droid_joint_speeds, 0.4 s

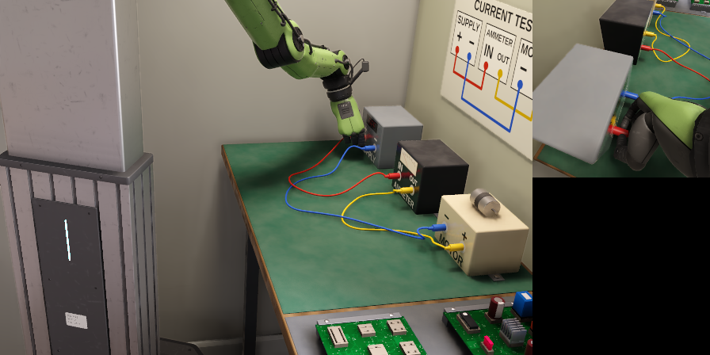R joints 25 23 47 -71 158, 508 -473 36, 56 -17 -81, -80 -37 -48, 3, tips 15 34 106, 18 58 108, 6 45 63, -10 43 55. Torso joints 851. Base. Camera -1090 -583 670, 88 20 -43, 24 -97 4

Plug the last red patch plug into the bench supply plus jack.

[-0.01, 0.00, 0.03, -0.02, 0.01, 0.84, 0.001, -0.022, 0.001, -0.003, 0.021, 0.000, 0.000, -0.004, 0.015, 0.000, -0.006, 0.013, 0.000, 0.000, 0.000, -0.002]
